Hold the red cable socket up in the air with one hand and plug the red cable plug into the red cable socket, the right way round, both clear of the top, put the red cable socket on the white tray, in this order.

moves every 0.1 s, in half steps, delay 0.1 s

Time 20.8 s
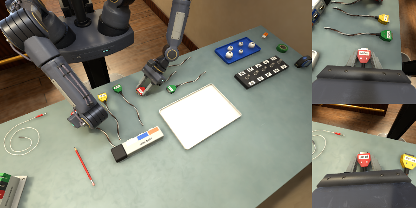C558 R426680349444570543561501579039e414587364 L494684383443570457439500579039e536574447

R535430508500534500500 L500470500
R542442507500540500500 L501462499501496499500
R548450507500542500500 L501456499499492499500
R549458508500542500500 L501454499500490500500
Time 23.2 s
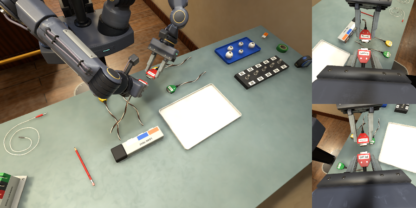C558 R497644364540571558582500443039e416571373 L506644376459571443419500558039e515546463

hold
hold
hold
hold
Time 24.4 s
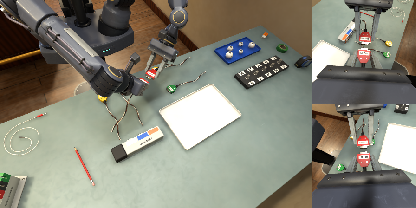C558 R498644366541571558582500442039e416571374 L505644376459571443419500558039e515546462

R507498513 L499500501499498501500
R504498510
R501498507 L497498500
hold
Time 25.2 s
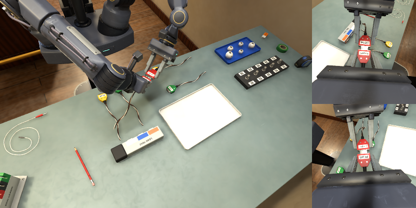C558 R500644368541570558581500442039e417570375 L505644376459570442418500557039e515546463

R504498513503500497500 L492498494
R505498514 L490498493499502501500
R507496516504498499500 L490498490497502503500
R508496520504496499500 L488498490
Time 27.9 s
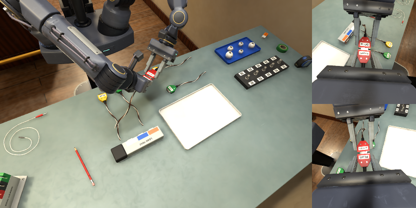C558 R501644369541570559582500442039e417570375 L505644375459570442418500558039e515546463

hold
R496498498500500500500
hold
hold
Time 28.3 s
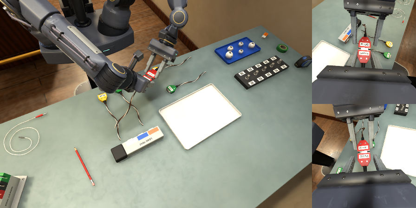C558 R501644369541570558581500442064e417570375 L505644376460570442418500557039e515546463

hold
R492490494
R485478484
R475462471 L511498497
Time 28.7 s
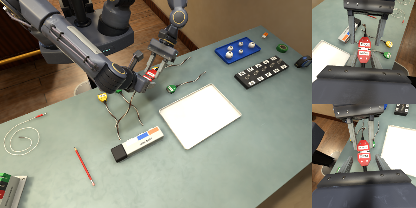C558 R500644368541570558581500442070e417570375 L505644376460570442418501557039e515546463

R467450460 L534498492
R462444451 L563500482500496500500
R460446449 L586504474500494500500e532528481
R464452457 L596508470500492500500
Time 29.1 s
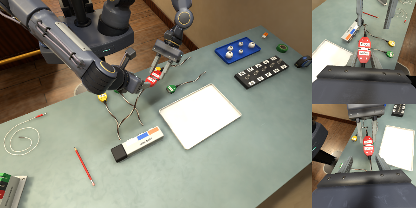C558 R495635360541570558581500442070e413568374 L512644374460570441418500557039e517548461

R470460462 L604512470499490501500
R481476480 L598518470497490500500
L600524472499490499500
R497496500 L594532471499490499500
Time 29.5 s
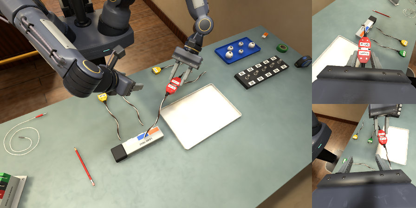C558 R489627353541570558581500442070e410568372 L533647368463570439414500552039e524556456

L593542473500490500500
L586554474500490500500
L578566475500490497500
L564576481499492499500
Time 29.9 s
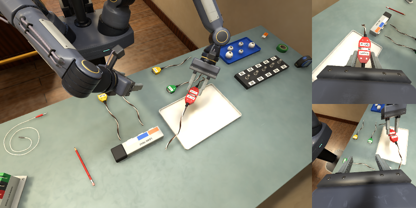C558 R489626352541570558581500442070e410568372 L552656362467570437411500546039e532568448

L551586484499494499500
L536586491
L519576493
L507556496
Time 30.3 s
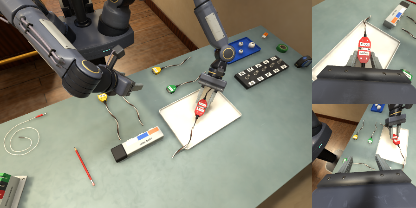C558 R489627352541570558581500442070e410568372 L564673358470570436410500543039e539584442

L501540499
L499524501
L499512501
hold
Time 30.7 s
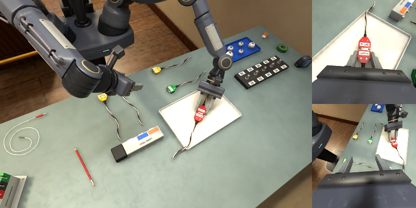C558 R489627352541570558581500442070e410568372 L566683358470570435409501542039e541592440

hold
L499500501500500500523
hold
hold
L497500500
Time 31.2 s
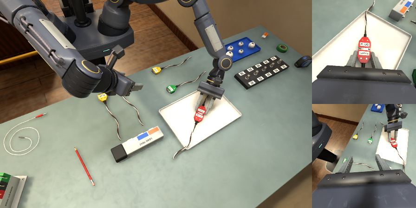C558 R489626352541570558581500442070e410568372 L566684358470570435409500542044e541593440

L496498501
L496494501
L496488501
L498468504
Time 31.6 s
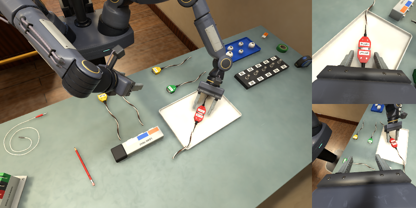C558 R489627352541570558581500442070e410568372 L566684358470570435409500542062e541593440

L498444513
L498424524
L498418535
L499424548
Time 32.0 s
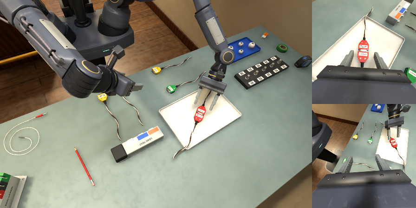C558 R489626352541570558581500442070e410568372 L566674360470570435409501542062e540585443

L500428558
L498440557
L499456548
L498474532
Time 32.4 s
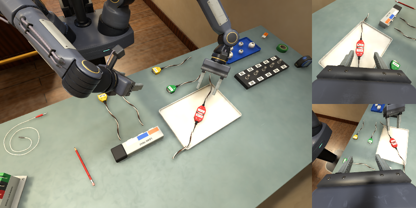C558 R489626353541570558581500442070e410568372 L566660371470570435409501542062e536572452

L498486516
hold
hold
hold
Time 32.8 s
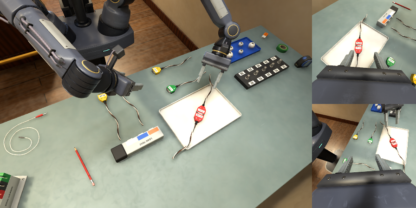C558 R489626352541570558581500442070e410568372 L566656375470570435409500542062e535569455

hold
hold
hold
L496496501
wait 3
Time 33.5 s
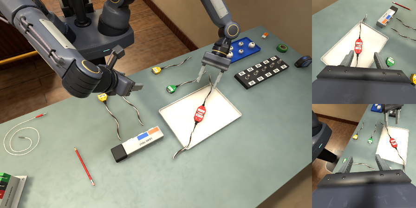C558 R489626352541570558581500442070e410568372 L566656375470570435409500542062e535569455

hold
hold
hold
hold
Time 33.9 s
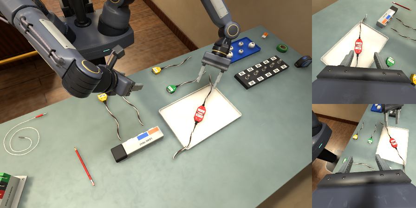C558 R489626352541570558581500442070e410568372 L566656375470570435409500542062e535569455

hold
hold
hold
hold
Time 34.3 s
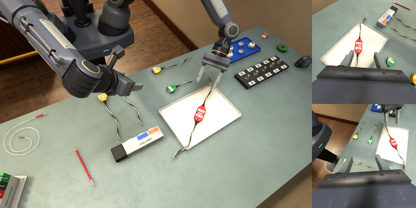C558 R489626352541570558581500442070e410568372 L566656375470570435409500542062e535569455

done
